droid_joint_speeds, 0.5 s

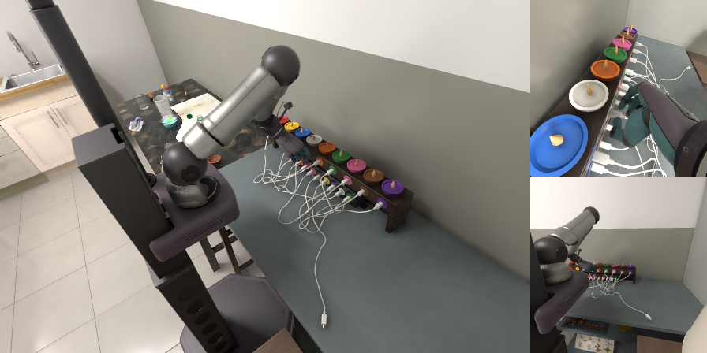R joints 7 61 46 107 86 -81 12, 521 84 108, 45 -1 -89, -3 -100 0, 8, tips 17 30 106, 18 64 108, 6 44 68, -10 41 61, -22 40 55. Torso joints 776. Base. Camera -40 -634 801, 35 67 -65, 82 -55 -13

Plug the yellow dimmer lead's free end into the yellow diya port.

[0.19, -0.19, 0.08, 0.33, 0.30, -0.08, 0.36, 0.90, 0.000, 0.000, 0.000, 0.000, 0.000, 0.000, 0.000, 0.000, 0.008, 0.000, 0.000, 0.005, 0.001, 0.001, 0.005, 0.000, 0.000, 0.000, 0.000]
